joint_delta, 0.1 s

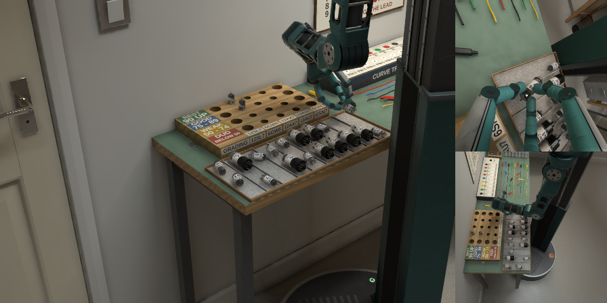R joints 74 0 88 -41 -80 -156, 28 -263 70, -48 36 -80, 32 92 22, 18, tips 0 -19 152, 12 7 150, -17 10 152. Torso joints 824. Base. Camera 450 1356 859, -4 -87 -49, -100 8 -4

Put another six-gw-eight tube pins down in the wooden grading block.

R396460602473475653485t500503499i499500500m505497498 B500500500
